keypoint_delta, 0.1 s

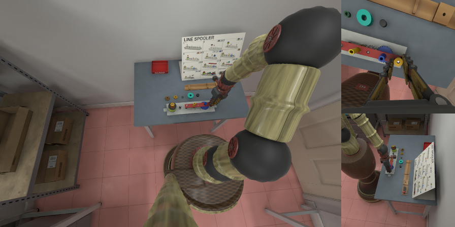R 289 828 401, 0 100 0, 92 0 40, 25. Camera 900, 0 93 36, 100 0 0

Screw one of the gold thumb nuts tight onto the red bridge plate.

R501499500481501517519501483
